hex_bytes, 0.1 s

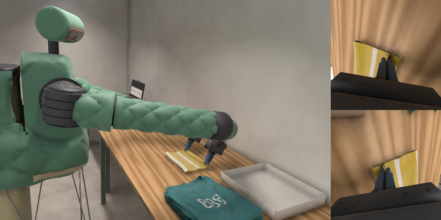R 264 606 1310, -42 89 -20, -80 -46 -39, 4. L 165 608 1505, -42 88 -21, 79 47 39, 4. Base. Camera 644, 1 23 97, 100 -5 0

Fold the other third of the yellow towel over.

7FE8017F68067FC800D3A8048057F2800800800D36800800800
